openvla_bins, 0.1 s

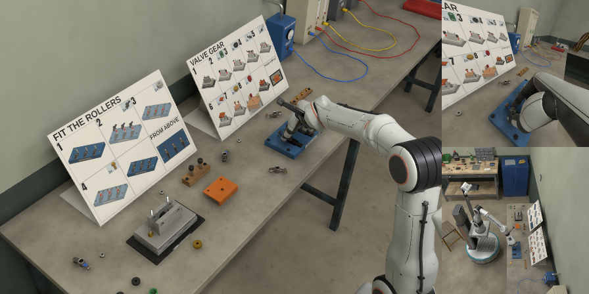R 221 -45 1628, -36 56 74, 37 -65 67, 3, tips 22 49 176, 22 85 178, 9 62 96, -14 59 86, -30 57 77. Base. Camera 1099, 0 -75 -67

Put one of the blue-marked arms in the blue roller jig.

129 129 129 128 128 128 0 127 126 129 128 129 129 128 128 128 128 128 128 128 128 128 128 128 128
